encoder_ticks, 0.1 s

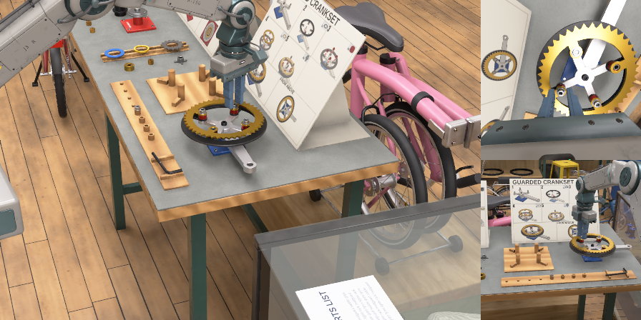R joints 10 50 15 66 -12 65 -102, 705 -29 91, 0 0 -100, -96 -29 0, 22. Torso joints 520. Base. Camera -69 -1473 985, 40 74 -54, 88 -47 1
2167,2617,2217,2798,1908,2793,883,22,520,0,0,2048

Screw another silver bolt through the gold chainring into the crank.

2206,2628,2294,2798,1842,2802,568,22,520,0,0,2048
